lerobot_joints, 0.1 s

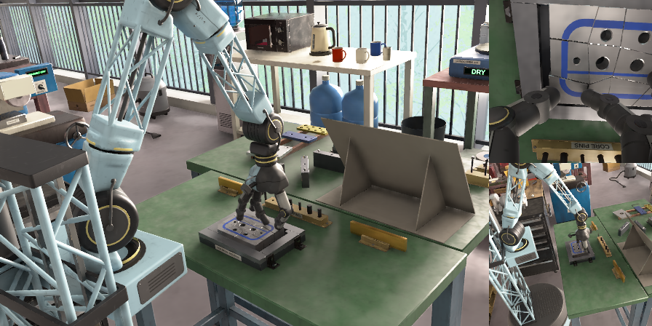R joints 26 21 10 132 -8 27 -89, 510 -136 70, 1 -1 -100, 17 99 0, 25, tips 0 -25 176, 30 98 175, 0 23 178, -30 103 173. Torso joints 492. Camera -524 -843 767, 74 56 -38, 57 -82 -9
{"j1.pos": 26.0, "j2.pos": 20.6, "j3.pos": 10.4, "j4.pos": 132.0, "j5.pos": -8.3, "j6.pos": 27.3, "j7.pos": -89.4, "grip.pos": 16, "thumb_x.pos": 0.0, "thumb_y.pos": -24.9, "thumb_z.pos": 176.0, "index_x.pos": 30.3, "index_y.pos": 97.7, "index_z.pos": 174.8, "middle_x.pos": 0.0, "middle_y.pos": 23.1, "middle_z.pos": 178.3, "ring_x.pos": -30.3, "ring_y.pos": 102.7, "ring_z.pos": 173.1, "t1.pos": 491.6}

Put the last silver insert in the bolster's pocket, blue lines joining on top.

{"j1.pos": 26.0, "j2.pos": 20.4, "j3.pos": 10.4, "j4.pos": 132.0, "j5.pos": -8.3, "j6.pos": 27.5, "j7.pos": -89.3, "grip.pos": 15, "thumb_x.pos": 0.0, "thumb_y.pos": -26.9, "thumb_z.pos": 176.0, "index_x.pos": 30.3, "index_y.pos": 119.8, "index_z.pos": 160.8, "middle_x.pos": 0.0, "middle_y.pos": 25.1, "middle_z.pos": 178.3, "ring_x.pos": -30.3, "ring_y.pos": 118.8, "ring_z.pos": 161.7, "t1.pos": 491.7}
